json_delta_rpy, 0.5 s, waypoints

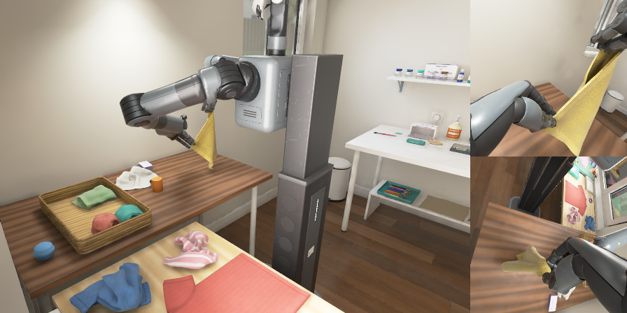R 507 -101 1072, 48 -11 -87, -69 56 -45, 0, tips 17 41 121, 24 56 124, 6 57 123, -13 53 121. L 516 6 918, -29 -67 -69, -92 40 0, 0, tips 17 -38 125, 24 -53 126, 6 -51 127, -13 -47 121. Base. Camera -560 910 1378, 61 -70 -36, -75 -66 2

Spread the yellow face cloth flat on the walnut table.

{"right": {"position": {"x": -1.1, "y": -6.8, "z": -10.1}, "rotation": {"roll": 10.7, "pitch": 3.5, "yaw": -8.2}, "thumb": {"thumb_x": 1.4, "thumb_y": 6.8, "thumb_z": -2.4}, "index": {"index_x": 0.0, "index_y": -5.7, "index_z": -2.0}, "middle": {"middle_x": 0.0, "middle_y": -0.5, "middle_z": -0.4}, "ring": {"ring_x": -0.1, "ring_y": -0.1, "ring_z": 0.0}}, "left": {"position": {"x": 0.8, "y": 33.5, "z": 19.9}, "rotation": {"roll": 12.1, "pitch": -5.3, "yaw": 4.7}, "thumb": {"thumb_x": 2.0, "thumb_y": -20.1, "thumb_z": -6.9}, "index": {"index_x": -1.0, "index_y": 11.5, "index_z": -4.1}, "middle": {"middle_x": 0.0, "middle_y": 8.2, "middle_z": -4.2}, "ring": {"ring_x": -0.5, "ring_y": -0.8, "ring_z": -0.1}}}
